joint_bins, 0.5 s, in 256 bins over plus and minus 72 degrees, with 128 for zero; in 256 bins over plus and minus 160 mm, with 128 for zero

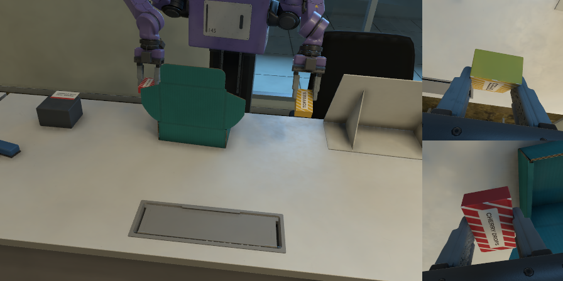R joints 136 38 40 108 -54 -65 67, 537 -198 897, 26 2 -97, -7 100 0, 49. L joints 156 6 -10 102 13 -34 -1, 579 340 950, 40 3 -91, -9 100 0, 51. Torso joints 649. Base. Camera 1714 274 1483, -82 -16 -55, -22 97 4

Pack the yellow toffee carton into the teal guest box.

113 101 137 108 131 132 137 127 127 132 134 134 127 134 123 134 128 128 128 128
